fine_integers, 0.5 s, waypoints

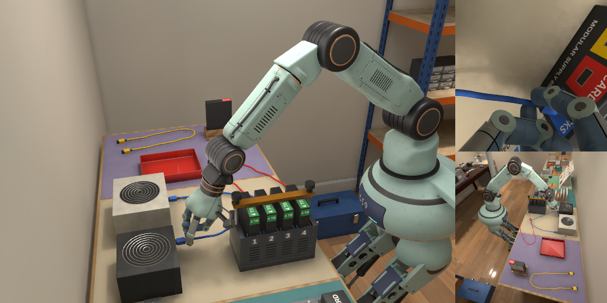R 620 105 55, 38 1 -93, 93 0 38, 16, tips 0 28 102, 10 2 147, -10 2 147. Base. Camera 688 898 757, -18 -85 -49, -98 22 -2
62035,10469,5529,20067,20201,4009,1595,0,2780,10241,1003,233,14688,-957,228,14683,0,0,0

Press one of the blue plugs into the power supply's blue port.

62122,10860,5529,20076,20214,3986,1271,0,2836,10159,-699,-282,13764,811,-317,13723,16,54,5
